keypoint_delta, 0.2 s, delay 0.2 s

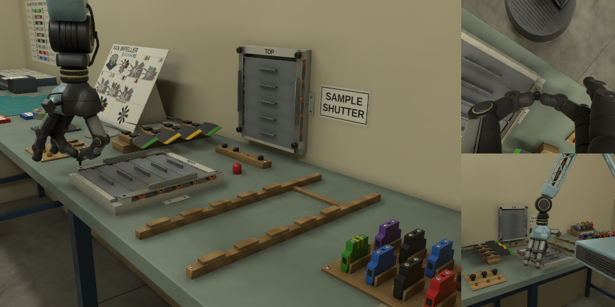R -354 314 1020, -5 100 2, -93 -6 37, 8, tips 0 -19 158, 30 95 177, 0 13 160, -30 98 176. Camera 1225, 0 29 96, 100 0 0

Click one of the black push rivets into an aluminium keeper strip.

R501503499493500503508501498t500506497i500500500m500491495r500500500
